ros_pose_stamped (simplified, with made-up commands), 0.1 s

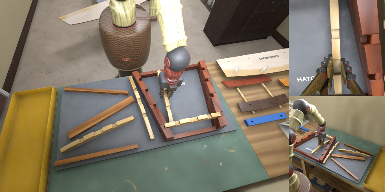R 575 221 63, -10 -1 -100, 13 -99 0, 17. Base. Camera 942 99 684, -51 2 -86, 4 100 1
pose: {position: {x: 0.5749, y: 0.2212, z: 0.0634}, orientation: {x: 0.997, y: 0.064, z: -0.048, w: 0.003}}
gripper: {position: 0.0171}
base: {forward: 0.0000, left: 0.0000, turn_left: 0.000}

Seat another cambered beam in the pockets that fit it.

pose: {position: {x: 0.5725, y: 0.2210, z: 0.0852}, orientation: {x: 0.997, y: 0.064, z: -0.052, w: 0.004}}
gripper: {position: 0.0084}
base: {forward: 0.0000, left: 0.0001, turn_left: 0.000}
